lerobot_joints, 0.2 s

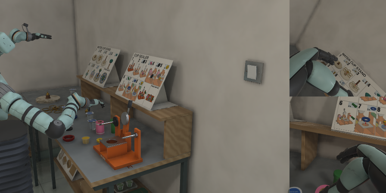R joints 46 49 -36 112 40 -62 104, 588 -120 183, 36 57 -74, 93 -23 28, 74, tips 12 -4 105, 18 83 105, 3 82 105. L joints 31 106 29 125 -140 87 -60, 447 328 597, 87 -47 -15, -47 -88 4, 81, tips 13 10 103, 18 -89 104, 3 -89 105. Torso joints 227. Base. Camera -50 -1712 731, 51 81 -27, 85 -53 0
{"right_j1.pos": 45.9, "right_j2.pos": 49.1, "right_j3.pos": -36.3, "right_j4.pos": 112.4, "right_j5.pos": 39.6, "right_j6.pos": -62.2, "right_j7.pos": 103.9, "right_grip.pos": 92, "right_thumb_x.pos": 12.4, "right_thumb_y.pos": -4.4, "right_thumb_z.pos": 104.5, "right_index_x.pos": 17.7, "right_index_y.pos": 82.8, "right_index_z.pos": 105.4, "right_middle_x.pos": 3.3, "right_middle_y.pos": 82.5, "right_middle_z.pos": 105.3, "left_j1.pos": 30.6, "left_j2.pos": 106.2, "left_j3.pos": 29.4, "left_j4.pos": 124.9, "left_j5.pos": -139.9, "left_j6.pos": 87.3, "left_j7.pos": -60.3, "left_grip.pos": 100, "left_thumb_x.pos": 12.7, "left_thumb_y.pos": 10.3, "left_thumb_z.pos": 103.3, "left_index_x.pos": 17.8, "left_index_y.pos": -89.0, "left_index_z.pos": 104.3, "left_middle_x.pos": 3.4, "left_middle_y.pos": -89.5, "left_middle_z.pos": 105.3, "t1.pos": 227.0, "forward.pos": 0.0, "left.pos": 0.0, "turn_left.pos": 0.0}

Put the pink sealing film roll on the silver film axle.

{"right_j1.pos": 42.2, "right_j2.pos": 46.3, "right_j3.pos": -34.1, "right_j4.pos": 112.0, "right_j5.pos": 38.0, "right_j6.pos": -66.3, "right_j7.pos": 111.1, "right_grip.pos": 92, "right_thumb_x.pos": 12.4, "right_thumb_y.pos": -4.3, "right_thumb_z.pos": 104.5, "right_index_x.pos": 17.7, "right_index_y.pos": 82.9, "right_index_z.pos": 105.4, "right_middle_x.pos": 3.3, "right_middle_y.pos": 82.7, "right_middle_z.pos": 105.3, "left_j1.pos": 30.6, "left_j2.pos": 106.3, "left_j3.pos": 29.4, "left_j4.pos": 124.9, "left_j5.pos": -139.9, "left_j6.pos": 87.3, "left_j7.pos": -60.2, "left_grip.pos": 100, "left_thumb_x.pos": 12.7, "left_thumb_y.pos": 10.3, "left_thumb_z.pos": 103.3, "left_index_x.pos": 17.8, "left_index_y.pos": -89.0, "left_index_z.pos": 104.3, "left_middle_x.pos": 3.4, "left_middle_y.pos": -89.5, "left_middle_z.pos": 105.3, "t1.pos": 227.0, "forward.pos": 0.0, "left.pos": 0.2, "turn_left.pos": 0.0}
